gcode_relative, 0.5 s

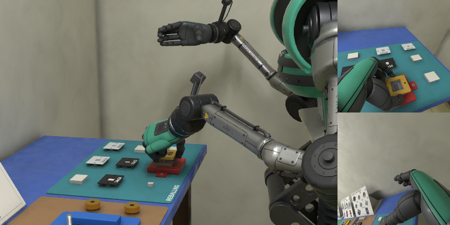R 399 -293 283, 22 97 -14, 97 -19 17, 96, tips 15 -12 123, 21 106 124, 4 106 125, -13 107 122, -28 104 102. L 395 63 39, -8 -61 -79, -99 10 2, 26, tips 14 -19 124, 15 -75 125, 6 -45 63, -10 -43 56, -22 -42 51. Camera 236 1215 420, 13 -96 -24, -99 -13 -1

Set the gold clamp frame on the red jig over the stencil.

T1 G91 G1 X0.0 Y-0.1 Z0.0
T2 G91 G1 X0.1 Y0.0 Z-4.0 A0.0 B0.0 C0.0 S10.8
T2 M100 (thumb) 0.1 1.7 0.5
T2 M100 (index) -0.2 -1.1 0.4
